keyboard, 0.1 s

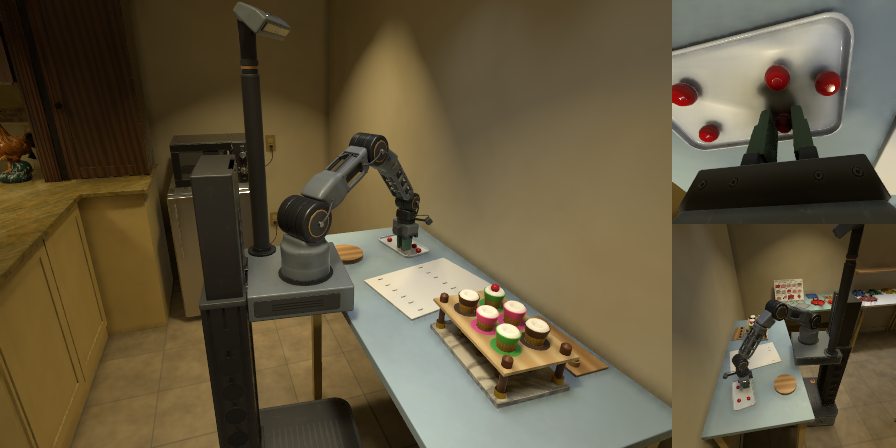R 273 639 1385, 0 100 1, 48 1 -88, 20. Base. Camera 1522, 0 37 93, 100 -1 0

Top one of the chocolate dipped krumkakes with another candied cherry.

> r13 s2 x2
